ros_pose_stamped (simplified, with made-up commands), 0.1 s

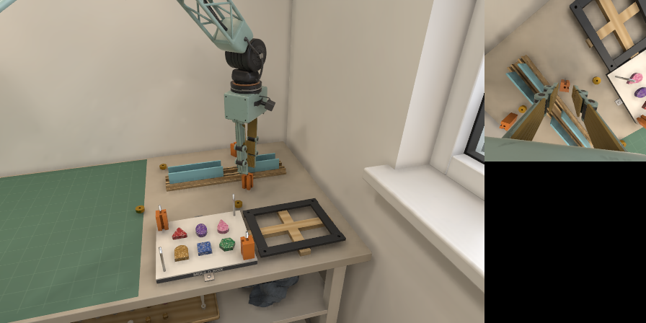R 949 17 894, -1 0 -100, -98 -18 1, 39. Base. Camera 263 -578 1404, 65 58 -48, 66 -75 -3
pose: {position: {x: 0.9492, y: 0.0172, z: 0.8939}, orientation: {x: 0.768, y: -0.640, z: -0.007, w: 0.003}}
gripper: {position: 0.0392}
base: {forward: 0.0000, left: 0.0000, turn_left: 0.000}

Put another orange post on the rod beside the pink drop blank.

pose: {position: {x: 0.9483, y: 0.0176, z: 0.8879}, orientation: {x: 0.767, y: -0.641, z: -0.001, w: -0.001}}
base: {forward: 0.0001, left: 0.0000, turn_left: 0.000}
